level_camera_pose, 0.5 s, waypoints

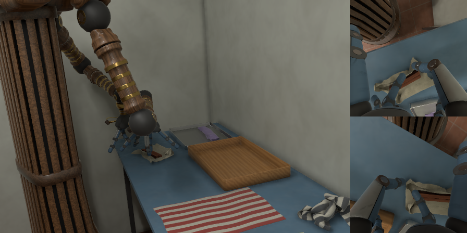R -185 650 1756, 0 100 0, 4 0 100, 32, tips 0 -26 179, 146 0 158, 0 26 179, -144 0 160. L -298 652 1908, 8 99 6, -70 1 72, 30, tips 0 25 179, 145 0 159, 0 -25 179, -145 0 158. Base. Camera 725, -2 26 97, 100 8 0
R454663689500600500504500600032t500500500i500500500m500500500r500500500 L426663727508599506430501572030t500500500i500500500m500500500r500500500 B500500500

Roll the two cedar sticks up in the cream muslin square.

R455675692500600500505500600033m500501501r497500497 Lt500501500i502500498r499500499
